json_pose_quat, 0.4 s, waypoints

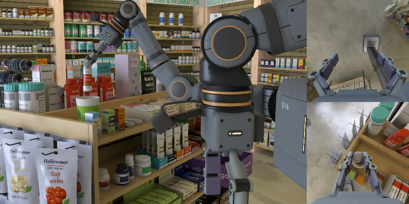R 651 -476 460, 65 -7 -76, -16 -98 -5, 29. L 402 337 284, 0 0 -100, 0 -100 0, 106. Camera 539 775 506, -9 -98 -15, -100 9 0
{"right": {"position": [0.651, -0.476, 0.460], "rotation": [0.004, 0.934, -0.087, 0.347], "gripper": 0.029}, "left": {"position": [0.402, 0.337, 0.284], "rotation": [0.000, -1.000, 0.000, 0.001], "gripper": 0.106}}

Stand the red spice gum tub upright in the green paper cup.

{"right": {"position": [0.658, -0.480, 0.371], "rotation": [0.028, 0.936, -0.082, 0.341], "gripper": 0.021}, "left": {"rotation": [0.000, -1.000, 0.000, 0.000]}}
